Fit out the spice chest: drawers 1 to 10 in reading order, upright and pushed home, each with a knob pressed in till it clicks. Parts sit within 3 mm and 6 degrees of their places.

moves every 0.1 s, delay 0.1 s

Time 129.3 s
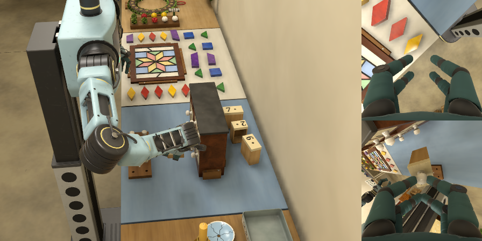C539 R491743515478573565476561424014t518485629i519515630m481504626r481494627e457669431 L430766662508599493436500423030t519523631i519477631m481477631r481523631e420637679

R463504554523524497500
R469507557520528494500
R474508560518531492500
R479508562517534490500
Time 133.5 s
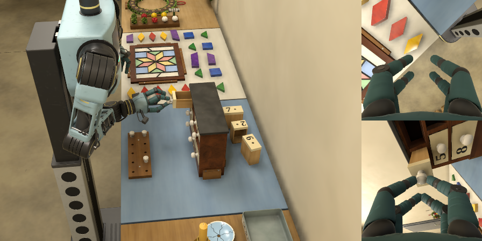C539 R486750591592498539490596527013t518485629i519515630m481504626r481494627e423725499 L430767662508599493436500423030t519523631i519477631m481477631r481523631e420637679

R536504502
R536502502
R530501502
R523500501500500500500t501517492i500470483m500481488r500519488
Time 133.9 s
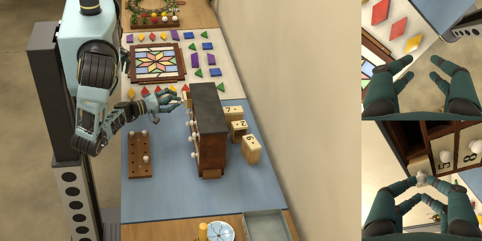C539 R498751592592497538492596527013t518485629i519515630m481504626r481494627e429726502 L430767662508599493436500423030t519523631i519477631m481477631r481523631e420637679

R515500501t500506498i500489496m500493497r500507497
R509500500t500499500i500501500m500501500r500499500
Rt500497500i500503500m500503500r500497500
R502499499t500495500i500505500m500504500r500496500
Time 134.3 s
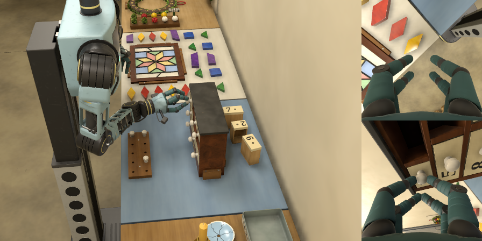C539 R505752593592497538492596527016t518484629i519516630m481505627r481493627e432727503 L430767662508599493436500423030t519523631i519477631m481477631r481523631e420637679

Rt500493501i500506500m500512502r500490502
Rm500513503r500488503
R500500499t500498501m500512503r500489503
R499500499m500508502
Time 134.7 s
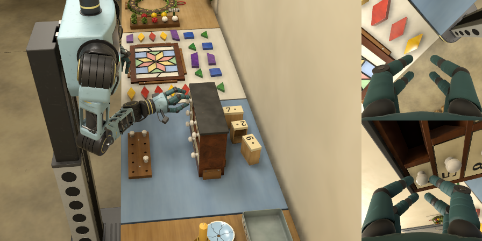C539 R505751593592497538492596527029t518477630i519522630m481515629r481484629e432727503 L430767662508599493436500423030t519523631i519477631m481477631r481523631e420637679

R494500498r500496501 L500500495501501499500
R489499498t500500501i500500501 L500501487501502498500
R481499497 L501504470502504495500
R477498495498500500500 L503509453503505493500
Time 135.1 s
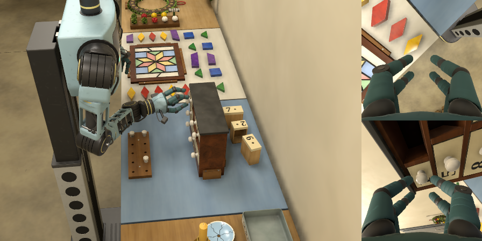C539 R504752593592498538491596527030t518477631i519523631m481522631r481478631e431727503 L430767661509599494436501423030t519523631i519477631m481477631r481523631e419637679

R480499489491498501500 L508517439505506492500
R486501479484495501500 L512524433507506492500
R492504460479488500500e487493445 L517529432509506497500
R494506442478480498500e496487420 L520530432511507502500
